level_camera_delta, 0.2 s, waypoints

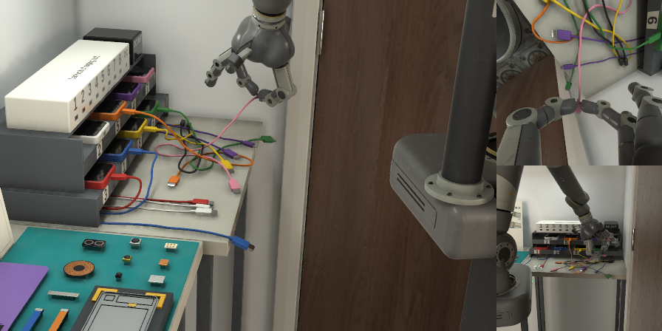R 38 466 1449, -6 92 39, -77 -29 56, 4, tips 0 -16 159, 30 95 176, 0 12 160, -30 94 176. Base. Camera 1415, 2 39 92, 100 -4 0

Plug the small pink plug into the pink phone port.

R482493517500471503496t500515490i500500500m500477485 B500500500
